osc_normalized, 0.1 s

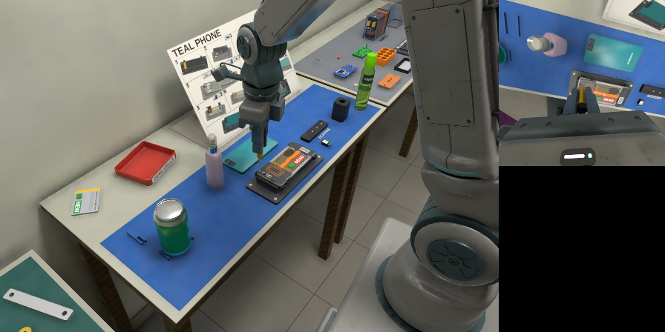R 451 -114 852, 0 0 -100, 21 -98 0, 14. Base. Camera 120 431 1359, 41 -62 -67, -84 -55 0

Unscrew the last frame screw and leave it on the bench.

[-0.001, 0.002, 0.000, 0.000, 0.003, 0.356, 1.00, 0.000, 0.000, 0.000]
